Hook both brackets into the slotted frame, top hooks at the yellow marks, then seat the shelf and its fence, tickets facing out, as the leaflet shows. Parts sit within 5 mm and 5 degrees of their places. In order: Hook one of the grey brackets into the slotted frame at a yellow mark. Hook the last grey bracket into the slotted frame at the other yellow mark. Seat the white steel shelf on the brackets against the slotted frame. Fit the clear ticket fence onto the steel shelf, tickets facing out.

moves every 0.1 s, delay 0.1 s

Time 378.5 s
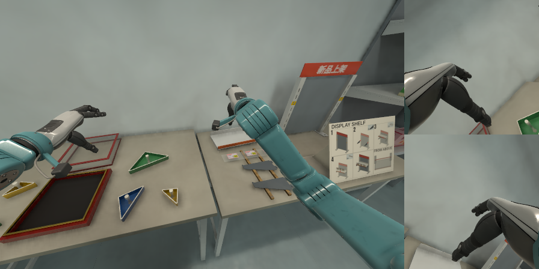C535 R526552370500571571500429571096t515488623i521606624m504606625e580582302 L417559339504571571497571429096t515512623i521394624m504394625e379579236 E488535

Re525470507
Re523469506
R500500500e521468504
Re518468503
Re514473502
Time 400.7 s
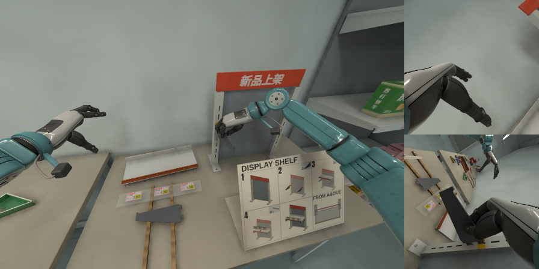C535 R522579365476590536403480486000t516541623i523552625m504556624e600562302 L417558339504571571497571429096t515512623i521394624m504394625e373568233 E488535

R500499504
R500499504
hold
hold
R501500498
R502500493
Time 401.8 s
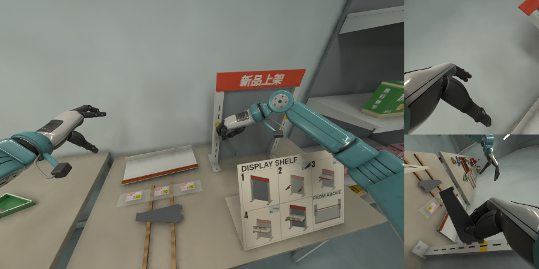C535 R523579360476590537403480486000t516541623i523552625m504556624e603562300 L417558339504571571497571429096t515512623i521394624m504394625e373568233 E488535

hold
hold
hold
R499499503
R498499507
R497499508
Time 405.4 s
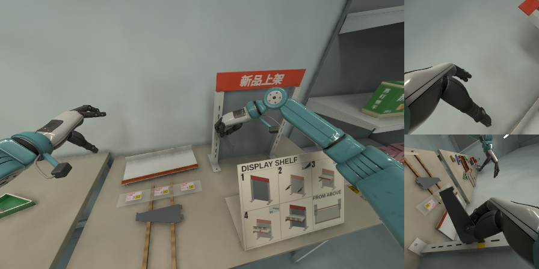C535 R522579366477590536403481486000t516541623i523552625m504556624e597562303 L417559339504571571497571429096t515512623i521394624m504394625e373568233 E488535

R499500503
R500502502e501498500
R500504501e502499499
R501505501
R500506501
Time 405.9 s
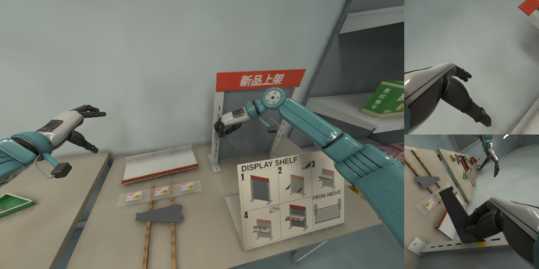C535 R522580367477590536403481486000t516541623i523552625m504556624e597561303 L417558339504571571497571429096t515512623i521394624m504394625e373568233 E488535

R500505501
hold
hold
R500501501
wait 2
Rt501509497i499494498m500498499
Rt500499500i500499500m500499500
Ri500501500m500501500
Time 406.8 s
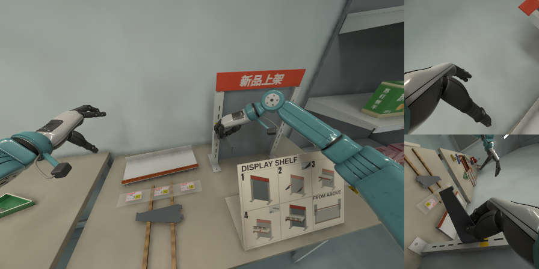C535 R522581367477590536403481486000t516540623i523553625m504556624e597562303 L417558339504571571497571429096t515512623i521394624m504394625e373568233 E488535

Rt500499500i500501500m500502500
Rt500499500i500502500m500503500
R500501500t500498500i500503500m500503500
Rt499490500i500512499m500509500
Rt499485501i499516500m500514501
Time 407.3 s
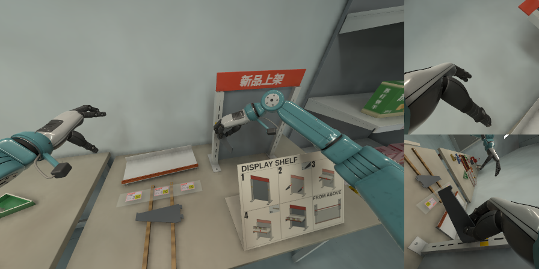C535 R522582367477590536403481486005t516537624i523556626m504560625e597562303 L417558339504571571497571429096t515512623i521394624m504394625e373568233 E488535

Rt499481501i499519500m500517501
Rt500480500i499519500m500518500
Rt500480500i499518500m501518500
Rt500481500i499518500m501518500
Rt500488500m500511500
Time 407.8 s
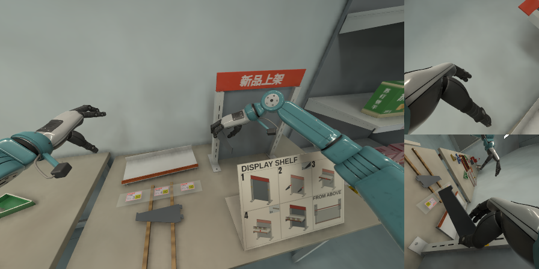C535 R522582367477590536403481486061t515510625i522585626m504586625e597562303 L417558339504571571497571429096t515512623i521394624m504394625e373568233 E488535

Rm500505500
hold
hold
hold
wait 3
R501494498
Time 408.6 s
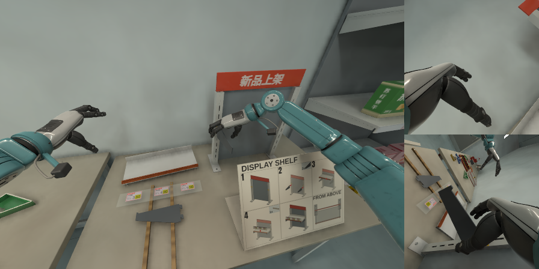C535 R522582367477591536403481486078t515501624i521593626m504594625e597562303 L417558339504571571497571429096t515512623i521394624m504394625e373568233 E488535

R502485494
R502474490501502501500
R503466488501505503500
R504468491501512506500
R503477497501521511500
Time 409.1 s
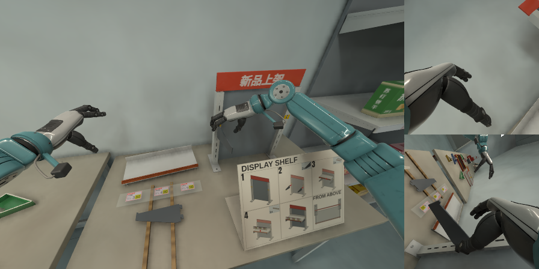C535 R523568363476589539403477495078t515501624i521594626m504594625e602558301 L417558339504571571497571429096t515512623i521394624m504394625e373568233 E488535

R503485502502527514500
R503488504503529515500
R502489504503530516500
R501489503502530516500
R501489504503530516500
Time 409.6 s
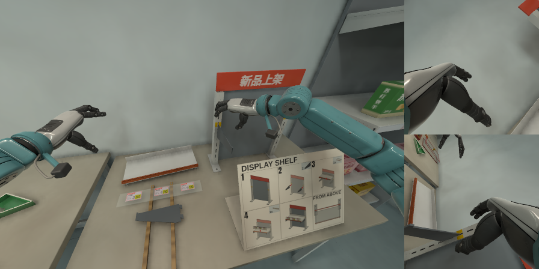C535 R525561366480580556426449545078t515501624i521594626m504594625e610560294 L417558339504571571497571429096t515512623i521394624m504394625e373568233 E488535

R501488505503530516500
R501488506503530516500
R502488506503531516500
R502489505503530515500
R501490505503528514500
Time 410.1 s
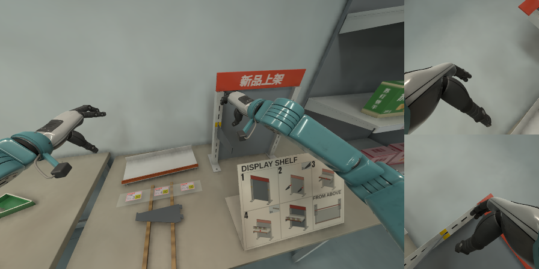C535 R526554369491572569476432569078t515501624i521594626m504594625e599571299 L417558339504571571497571429096t515512623i521394624m504394625e373568233 E488535

R501491505502524511500e468508515
R501494503501518508500
R501497502501511505500
R500500501
hold
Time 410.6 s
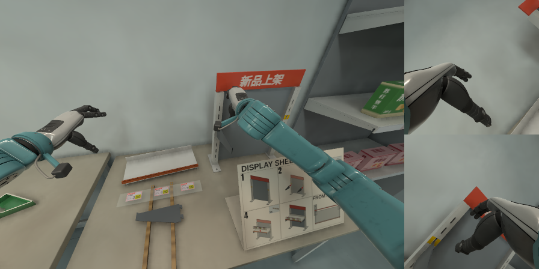C535 R526552370499570571500429570078t515501624i521594626m504594625e588574303 L417559339504571571497571429096t515512623i521394624m504394625e373568233 E488535

R500500500
hold
B500502500
B499508500
B499515500
B499523500
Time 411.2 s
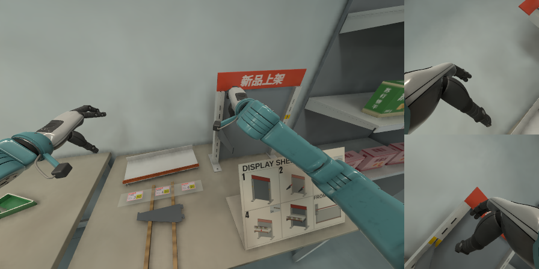C535 R526552370499570571499429570078t515501624i521594626m504594625e588574303 L417559339504571571497571429096t515512623i521394624m504394625e373568233 E488535

B499531500
B498538500
B497544500
B497549500
B497554500
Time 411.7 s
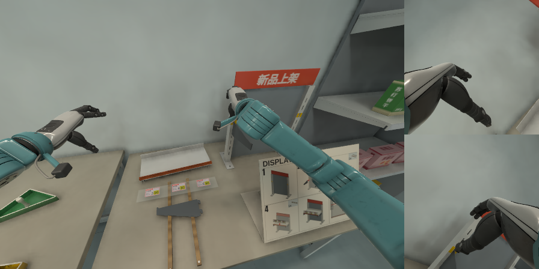C535 R526552370499570571499429570078t515501624i521594626m504594625e588574304 L417559339504571571497571429096t515512623i521394624m504394625e373568233 E488535

B497559500
B497563500
B497566500
B496567500
B496568499
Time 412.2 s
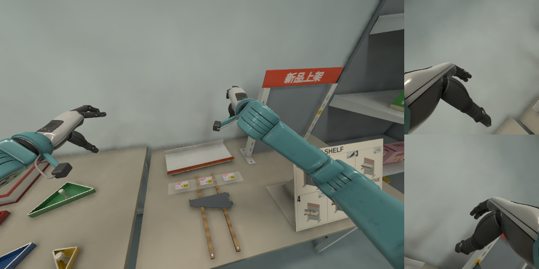C535 R526552370499570571499429570078t515501624i521594626m504594625e588574303 L417559339504571570497571429096t515512623i521394624m504394625e373568233 E488535

B496568499
B497567500
B497566500
B497563500
B496560500
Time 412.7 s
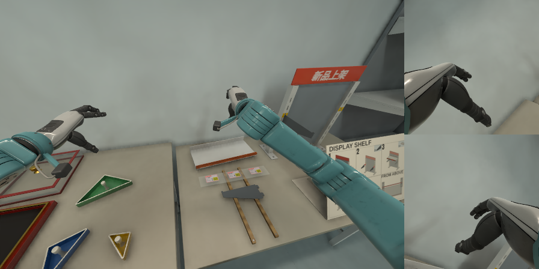C535 R526552370499570571499429570078t515501624i521594626m504594625e592574304 L417559339504571571497571429096t515512623i521394624m504394625e377568234 E488535

B497556500
B497550500
B497544500
B498538500
B499532500
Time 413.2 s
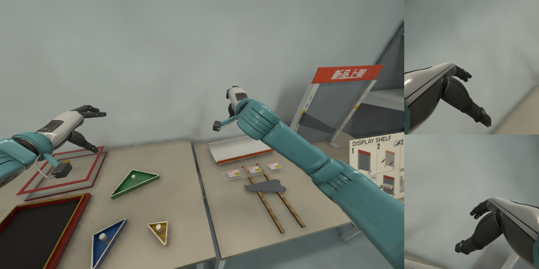C535 R526552370499570571499429570078t515501624i521594626m504594625e590574304 L417559339504571571497571429096t515512623i521394624m504394625e375568234 E488535

B499525500
B499517500
B499509500
hold
hold
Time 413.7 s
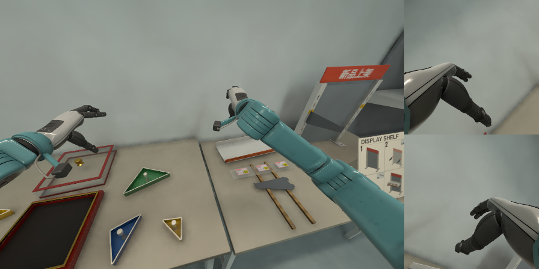C535 R526552370499570571499429570078t515501624i521594626m504594625e588574303 L417559339504571571497571429096t515512623i521394624m504394625e373568233 E488535

hold
hold
hold
R506509498497500500500
R514519496495500500500
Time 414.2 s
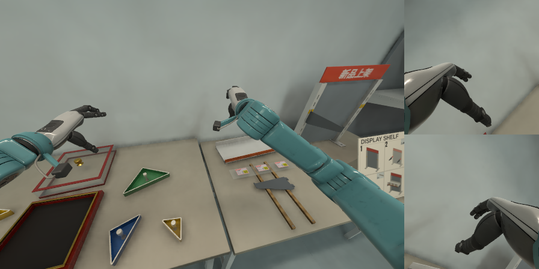C535 R527553370499572570499430572078t515501624i521594626m504594625e589574303 L417559339504571571497571429096t515512623i521394624m504394625e373568233 E488535

R523530494492500500500
R529538493489500500500
R532544491487499499500
R534547491486499499500e536499472
R535548491486500500500e535495471
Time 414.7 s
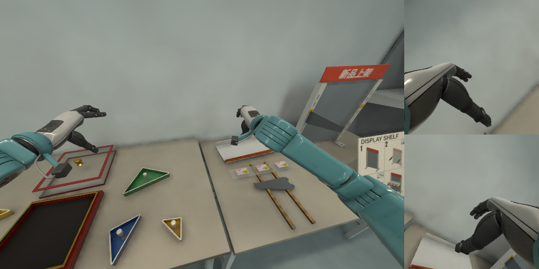C535 R542574365499584554498446584078t515501624i521594626m504594625e605577291 L417559339504571571497571429096t515512623i521394624m504394625e373568233 E488535

R535548491486500500500e532493471
R534548490486500499500e529491472
R535548491486500499500
R534546491487500500500
R533545491487499500500
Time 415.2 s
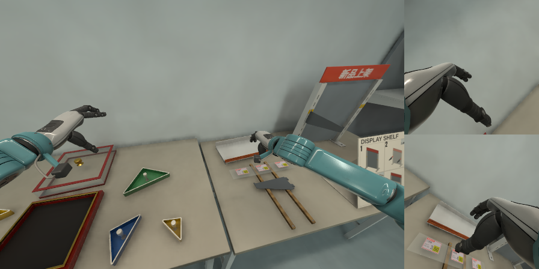C535 R562603359500596530497470595078t515501624i521594626m504594625e620572276 L417559339504571571497571429096t515512623i521394624m504394625e373568233 E488535

R533544491487499499500
R532542492487500499500
R531539492488500500500
R530537492488500500500
R529536492488500499500
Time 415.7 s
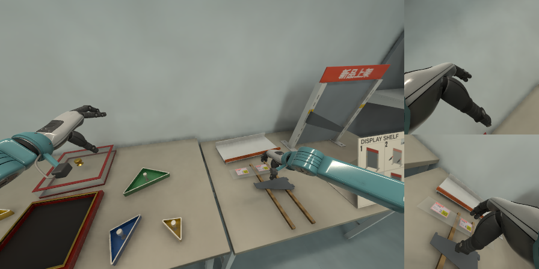C535 R578623354501600509496491600078t515501624i521594626m504594625e625567270 L417559339504571571497571429096t515512623i521394624m504394625e373568233 E488535

R528535493489500499500
R523527495492500500500
R516520496494500500500
R508510497
R503503499
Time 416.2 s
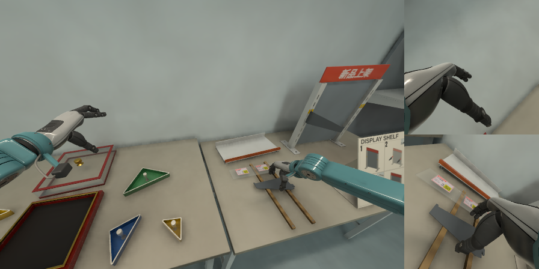C535 R588636351501600495496505600078t515501624i521594626m504594625e626567269 L417559339504571571497571429096t515512623i521394624m504394625e373568233 E488535

hold
hold
R500500500499500500500
hold
hold
R500508501
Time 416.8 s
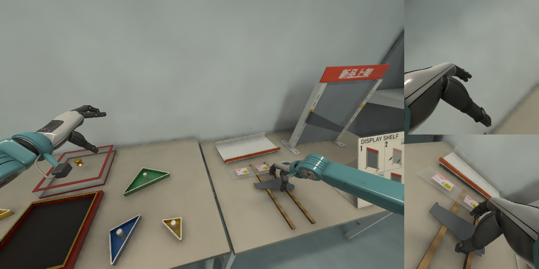C535 R588636351501600495496506600078t515501624i521594626m504594625e626567269 L417559339504571571497571429096t515512623i521394624m504394625e373568233 E488535

R501515501
R500517500
R500514500
R500509500
hold
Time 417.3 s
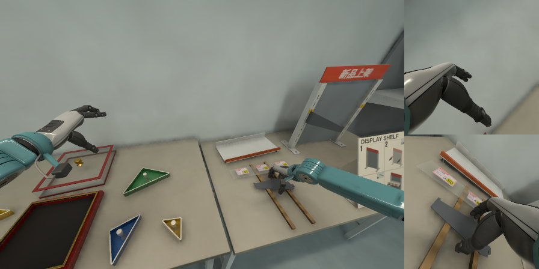C535 R588643351501600495496505600078t515501624i521594626m504594625e624571269 L417559339504571571497571429096t515512623i521394624m504394625e373568233 E488535

hold
Rt500502500i500498500m500497500
Rt500508500i500492500m500492500
Rt500512500i500489500m500488500
Rt500511500i500489500m500488500
Rt500511500i500489500m500488500
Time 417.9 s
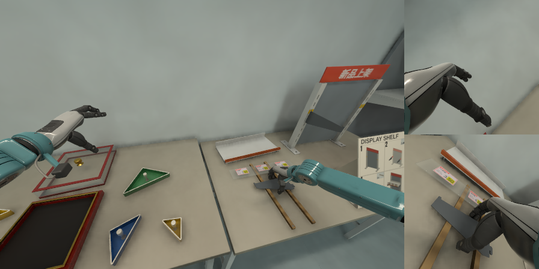C535 R589643351501600495496505600060t516509625i521585626m504585625e624571269 L417559339504571571497571429096t515512623i521394624m504394625e373568233 E488535

Rt500510500i500488500m500495500
Rt500497500i500488500m500502500
Rt500502499i500500499m500498499
Rt500509499i500498499m500495499
Rt501520497i500495498m500493498
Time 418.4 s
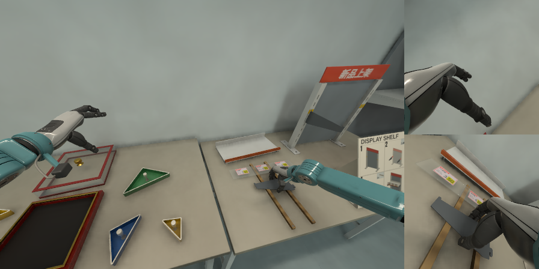C535 R589643351501600495496506600050t515512624i521575625m504579625e624571269 L417559339504571571497571429096t515512623i521394624m504394625e373568233 E488535

Ri500492499m500495499
Rt501517497i499487498m500492499
Ri499486498m500493500
Rt501514498
Rt501514497i500490498m500495499
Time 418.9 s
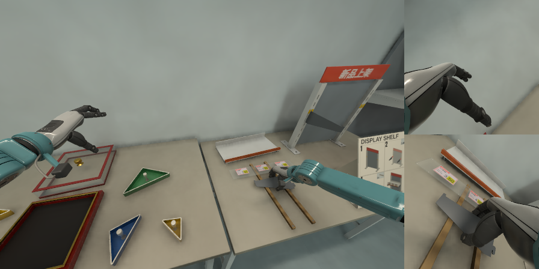C535 R589643351501600494496506600024t516528623i521566624m504568624e624571269 L417559339504571571497571429096t515512623i521394624m504394625e373568233 E488535

Rt501510497i500493499m500495499
Rt501510497m500495499
Rt500507499i500496500m500496500
R501500500t499500501i500500501m500498501
Rt499497502i500502501
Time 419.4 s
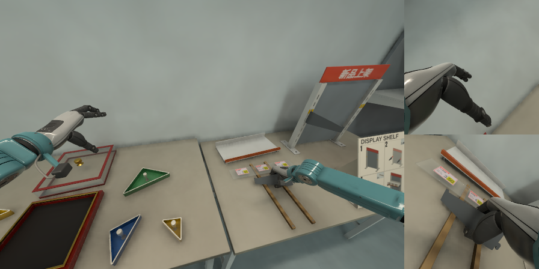C535 R589643351501600495496506600007t516537621i521558623m504562623e624571269 L417559339504571571497571429096t515512623i521394624m504394625e373568233 E488535

Rt499496501i500502501
R500500500t500497501i500501501m500499501
Rt499492502i501508502m500505501
R499499500500500497500t500496501i500504501m500502501
R499498500501500490500t500503500i500499500m499500500
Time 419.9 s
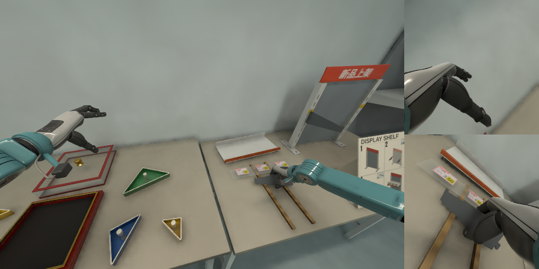C535 R589642351503600494496506600020t515530624i521565625m504564625e624571269 L417559339504571571497571429096t515512623i521394624m504394625e373568233 E488535

R498497500501499484500t501512497i500492498m500495499
R497496500501500481500t502518495i500488497m500494498
R498496501501500481500
R498496501501500481500t501510497m500497499e488510512
R498496501501500481500t500504499m500496499
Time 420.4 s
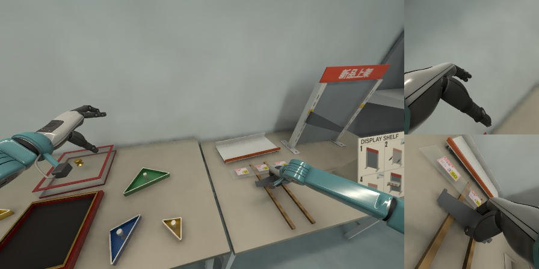C535 R589641351531595496497505600001t516542621i521556623m504560624e619577274 L417559339504571571497571429096t515512623i521394624m504394625e373568233 E488535

R498495501501500481500t499501500i499497499
R499496500500500481500t499498501i500499500m500498500
R499497500500500481500t499497501i500501501
R499497500501500484500t499497501i500502501
R499498500500500491500t500497501
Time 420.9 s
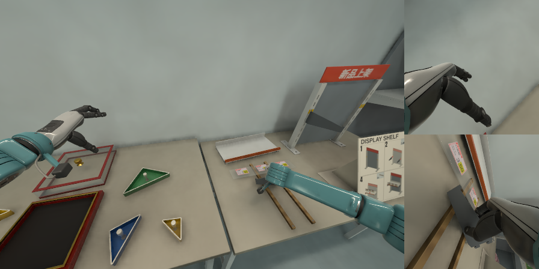C535 R590638352563577498499504600004t515539623i521557624m504558625e611583279 L417559339504571571497571429096t515512623i521394624m504394625e373568233 E488535

R499500500500500497500m500500501
Rt500494502i500504501m500504501
R500501499t500495501
Rm500503500
hold
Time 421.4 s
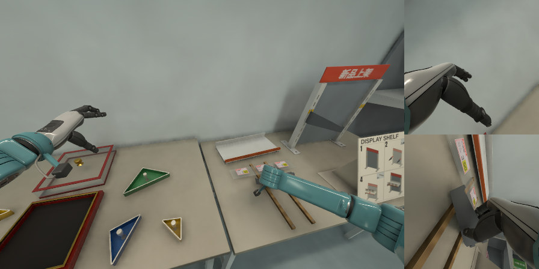C535 R590638352565576498499504600013t515533624i521561625m504563626e610583280 L417559339504571571497571429096t515512623i521394624m504394625e373568233 E488535

hold
R500500499
Rm500499499
Rm500498499
hold
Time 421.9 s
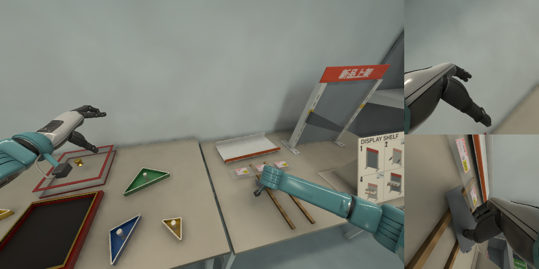C535 R590638351565576498499504600015t515532624i521561625m504563626e610583279 L417559339504571571497571429096t515512623i521394624m504394625e373568233 E488535

Rt500499500i500498500m500499499
R500498500i500495500
R500495500
R500493500i500494500
R500493500t500502499i500498499
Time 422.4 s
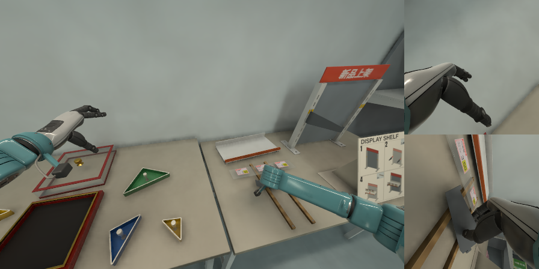C535 R590636351565576498499504600013t515531624i521556626m504563625e611583280 L417559339504571571497571429096t515512623i521394624m504394625e373568233 E488535

R500493500t501510497i500494497m500498499
R500493500t502517495i499491496m500495499
R500492500t502518494i499490496m500494498
R500491501t501510497i499493497m500496499
R500492500t501509497i500490496m500497499
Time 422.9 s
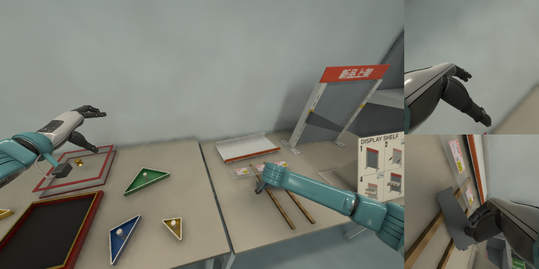C535 R590633351565576498499504600000t515541622i520553624m504559624e612582280 L417559339504571571497571429096t515512623i521394624m504394625e373568233 E488535

R500493500t501510497i500489496
R500495500t502511496
Rt502514495i499489495m500497499
R499498500
Ri498488495
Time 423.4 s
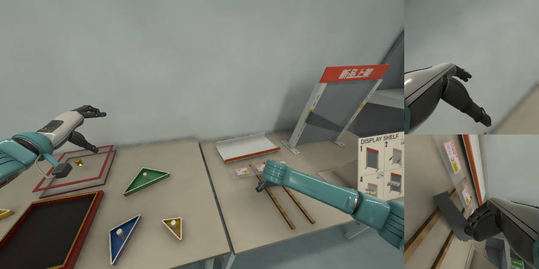C535 R590630351565576498499504600000t516540623i522552624m504557624e612581280 L417559339504571571497571429096t515512623i521394624m504394625e373568233 E488535

Rt503514494m501497499
R500500500
Ri500487494
Ri501489495m500498500
Rt504514495
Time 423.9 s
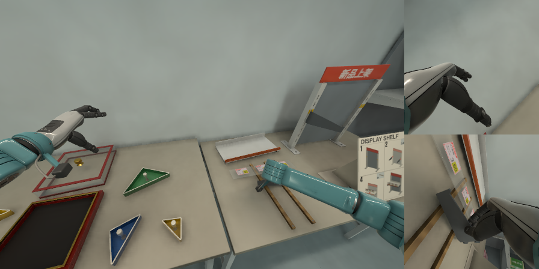C535 R590630351565576498499504600000t516540622i520552625m505556623e612581280 L417559339504571571497571429096t515512623i521394624m504394625e373568233 E488535

hold
hold
hold
hold
hold
R500487500
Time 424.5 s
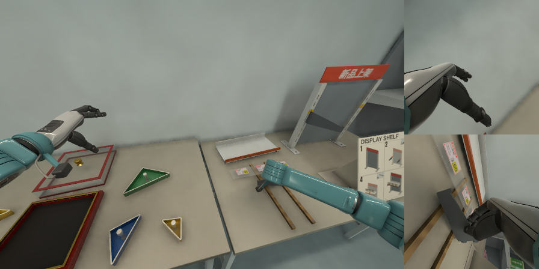C535 R590630351565576498499504600000t517540623i522552625m504557624e612581280 L417559339504571571497571429096t515512623i521394624m504394625e373568233 E488535

R498473500500499500500
R493460502500495501500
R485454503499490502500
R474451504499483503500e507480507
R464452506499477505500
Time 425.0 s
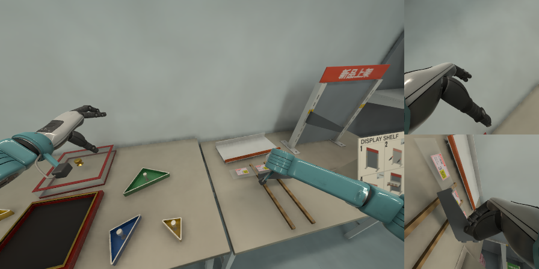C535 R585613353564577504488504599000t517540623i522552625m504557624e615573282 L417559339504571571497571429096t515512623i521394624m504394625e373568233 E488535

R459453507499473505500
R456454508499470506500
R456455509499469506500
R456455509499470506500
R455454509499470506500
